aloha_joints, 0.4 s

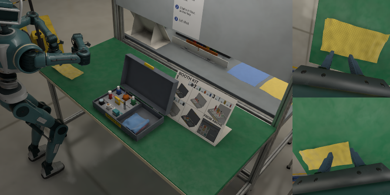R joints 80 25 -89 94 -96 86 61, 449 -60 887, -6 4 -100, 13 -99 -5, 54. L joints 85 27 -102 121 -104 83 -77, 337 65 874, 6 4 -100, 13 -99 -3, 45. Torso joints 391. Base. Camera -415 -1730 2094, 52 56 -65, 74 -68 1
[1.480, 0.471, -1.776, 2.111, -1.821, 1.447, -1.335, 0.41, 1.388, 0.432, -1.558, 1.633, -1.672, 1.499, 1.071, 0.49, 0.391, 0.000, 0.000, 0.000]

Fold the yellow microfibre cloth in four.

[1.460, 0.264, -1.753, 2.017, -1.798, 1.488, -1.240, 0.44, 1.380, 0.437, -1.562, 1.629, -1.679, 1.491, 1.074, 0.49, 0.391, 0.000, 0.000, 0.000]
